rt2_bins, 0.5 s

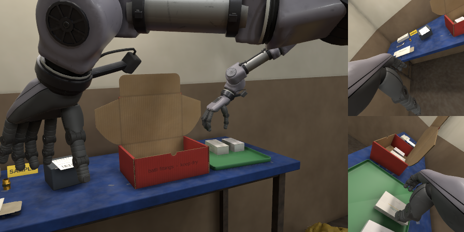R 252 -463 116, 0 0 -100, 89 45 0, 66, tips 15 6 125, 24 87 126, 5 87 126, -14 88 122, -37 87 110. L 500 379 233, 0 0 -100, -87 50 0, 96, tips 15 12 123, 26 -105 124, 5 -106 125, -16 -106 122, -40 -102 103. Base. Camera 277 741 367, 14 -98 -16, -99 -13 -3

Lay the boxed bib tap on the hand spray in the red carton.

0 129 122 97 127 128 126 78 128 128 128 128 128 128 128 128 128 128 128 128 128 128 128 128 128 128 128 128 128 0 128 128 128 128 128 128 128 128 128 128 128 128 128 128 128 128 128 128
